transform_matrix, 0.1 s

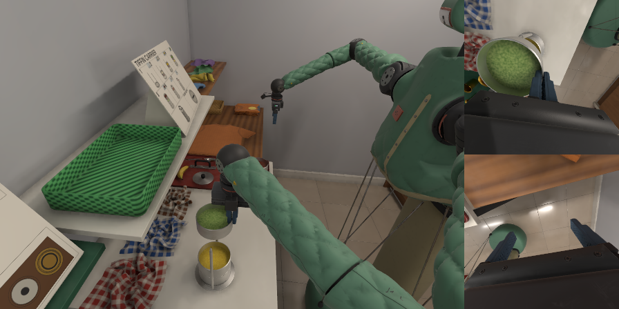R 542 -653 159, 0 0 -100, 0 -100 0, 110. L 702 328 265, 0 0 -100, -100 0 0, 4. Base. Camera 653 844 827, 9 -84 -54, -99 -12 2
right matrix: 1.000 0.000 -0.003 0.542 0.000 -1.000 0.003 -0.653 -0.003 -0.003 -1.000 0.159; gripper: 0.110
left matrix: 0.001 -1.000 -0.004 0.702 -1.000 -0.001 -0.002 0.328 0.002 0.004 -1.000 0.265; gripper: 0.004
base: 0.000 0.000 0.000

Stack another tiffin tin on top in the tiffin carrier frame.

left matrix: 0.000 -1.000 0.000 0.703 -1.000 0.000 0.000 0.337 0.000 0.000 -1.000 0.266; gripper: 0.000
